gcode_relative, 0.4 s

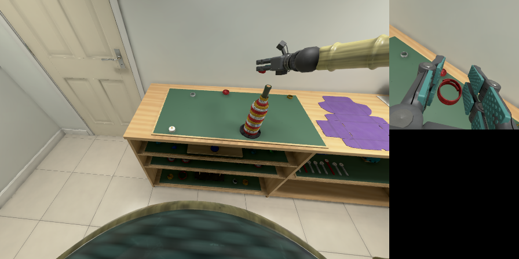R 900 -276 347, 82 35 -46, 40 -92 0, 40. Base. Camera 129 6 687, 67 6 -74, 8 -100 0

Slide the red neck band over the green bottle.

G91 G1 X-87.2 Y2.7 Z24.5 A-0.2 B0.2 C-3.6 S37.9
